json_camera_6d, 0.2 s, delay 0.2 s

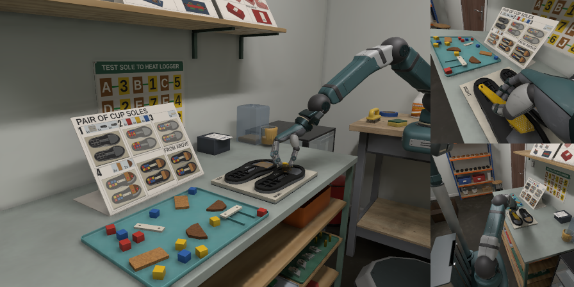R 238 65 1077, -4 98 -19, -98 0 21, 16, tips 16 32 124, 23 63 125, 6 62 124. Base. Camera 422, 0 -97 -25
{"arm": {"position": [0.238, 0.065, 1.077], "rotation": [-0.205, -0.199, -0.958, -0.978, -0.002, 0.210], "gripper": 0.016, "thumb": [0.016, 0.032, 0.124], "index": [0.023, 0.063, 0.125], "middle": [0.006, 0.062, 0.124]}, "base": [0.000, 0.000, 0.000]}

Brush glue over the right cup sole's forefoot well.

{"arm": {"position": [0.254, 0.065, 1.096], "rotation": [-0.221, -0.198, -0.955, -0.974, -0.007, 0.227], "gripper": 0.001, "thumb": [0.015, 0.047, 0.119], "index": [0.023, 0.056, 0.123], "middle": [0.006, 0.054, 0.121]}, "base": [0.000, 0.000, 0.000]}
